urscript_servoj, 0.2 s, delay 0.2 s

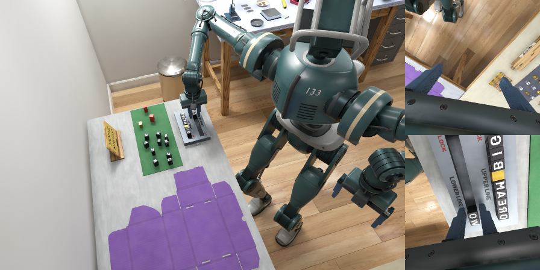R joints 52 98 -73 135 -101 72 -26, 267 -376 31, 0 0 -100, 90 -43 0, 26. L joints 15 109 4 128 117 -93 37, 292 356 240, 0 0 -100, 0 100 0, 110. Torso joints 395. Base. Camera 835 390 1031, -40 -50 -77, -75 66 -4
servoj([0.9108, 1.7131, -1.2774, 2.3477, -1.7679, 1.2536, -0.4502]) # right
rq_move(195) # right
servoj([0.2654, 1.9050, 0.0698, 2.2353, 2.0383, -1.6316, 0.6467]) # left
rq_move(0) # left
set_torso([0.395])
set_base([0.000, 0.000, 0.0000])

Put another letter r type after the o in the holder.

servoj([0.9457, 1.7342, -1.2225, 2.3661, -1.7000, 1.3147, -0.4639]) # right
